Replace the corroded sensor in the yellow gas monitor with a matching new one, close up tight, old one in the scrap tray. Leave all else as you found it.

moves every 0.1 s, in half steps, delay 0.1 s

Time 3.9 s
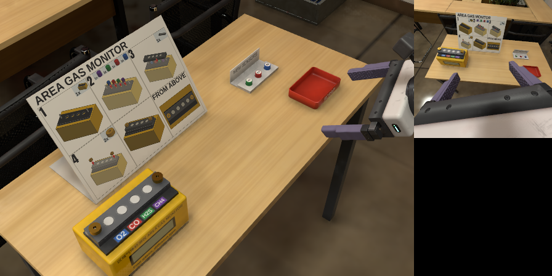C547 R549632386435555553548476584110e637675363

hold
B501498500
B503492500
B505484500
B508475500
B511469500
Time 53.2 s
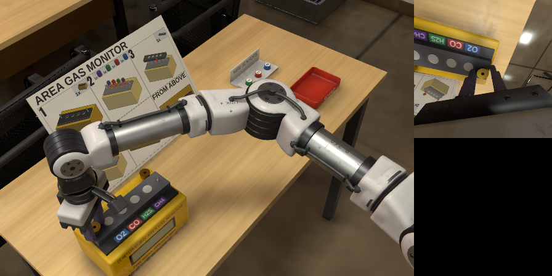C547 R438702371500600500464500407031e523648401

R500500500498622500500
R500498500498622500500
R500500500498624500500e504492501
R500500500498624500500
R500500500500622500500e504486499
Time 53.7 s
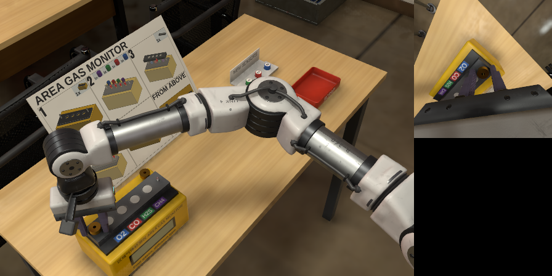C547 R438702371500600500400500491031e523646401

R500500500500622502500
R498500500498614502481e502486498
R500500500498574500500
R500498500500530500500
hold
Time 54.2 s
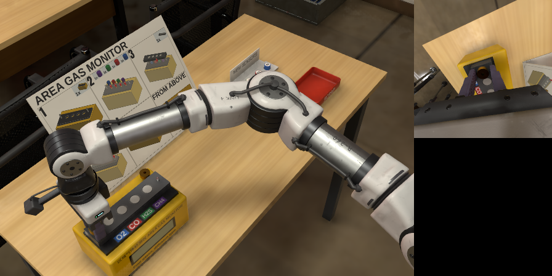C547 R438702371500600500434500575031e523643401

hold
hold
R500500500500490500500
R500500500500450500500
R500500500502406500500e500508502
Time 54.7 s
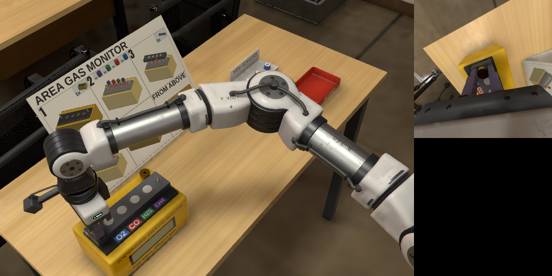C547 R438702371500600500436500577023e523643401

R500500500502382500500
R500500500502378500500e498510502
R500500500502378500500
R500500500502378500500e502508502
R500500500502378500500
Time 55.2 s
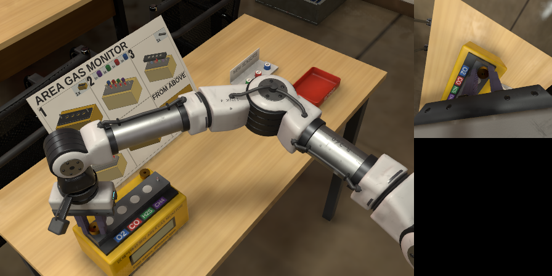C547 R438702371500600500400500490023e523646401

R500500500502376500500e498506500
R500500500502376500500
R498500500502378500500e500506500
R498500500502378500500
R498500500502376500500e500506500
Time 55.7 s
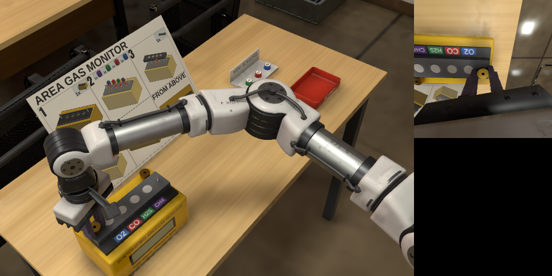C547 R438701371500600500464500407023e523648402

R498500500504376501500
R498500500504376501500e502504500
R498500500502378502500
R498500500502378500500e502504500
R498500498502376502500e500500500
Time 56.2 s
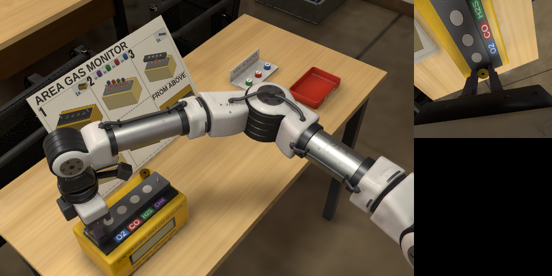C547 R438701371500600500568499426023e523651402

R498500498502376502500
R500500498502378502500e500504502
R500500498502378502500
R500500498502376502500e502502502
R500500498502376500500
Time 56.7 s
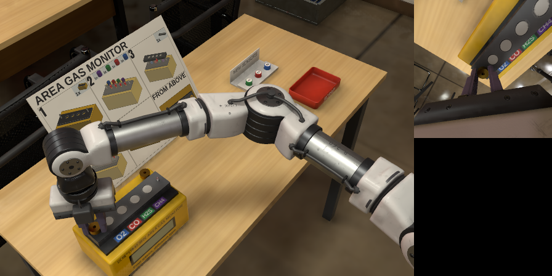C547 R438701371501600500599499516023e522652402

R500500498502376500500e500502500
R500502498502376500500
R500502498502378500500e500502500
R500502498502386500514
R502502500500426500508
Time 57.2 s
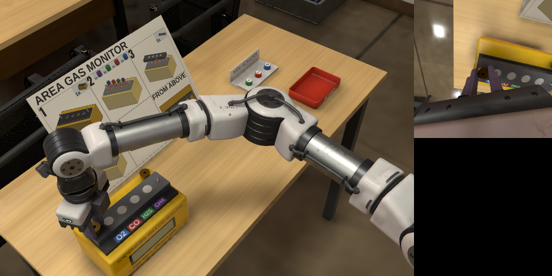C547 R438701371500600500529500596023e522653402

R502502500500470500500
hold
hold
hold
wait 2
R500498500500550500500e496490497
